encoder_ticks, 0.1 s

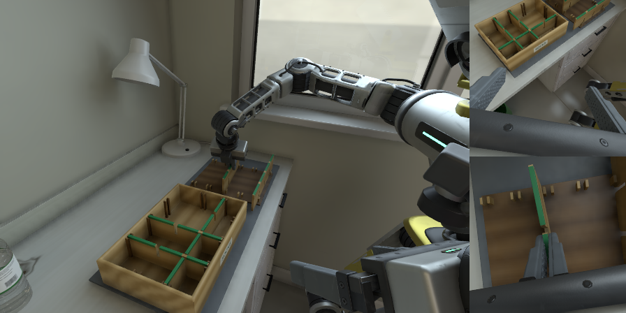R joints 101 36 -123 83 -92 87 146, 491 -316 66, -9 -44 -89, -98 20 0, 5. L joints 9 60 27 136 -74 88 -23, 329 228 267, 38 -66 -65, -91 -39 -14, 110. Torso joints 357. Camera 449 420 492, 4 -88 -47, -100 -7 4
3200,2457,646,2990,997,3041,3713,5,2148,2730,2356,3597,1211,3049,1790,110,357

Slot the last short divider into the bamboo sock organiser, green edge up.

3246,2470,662,3006,1017,3085,3698,0,2148,2730,2356,3597,1211,3049,1790,110,357
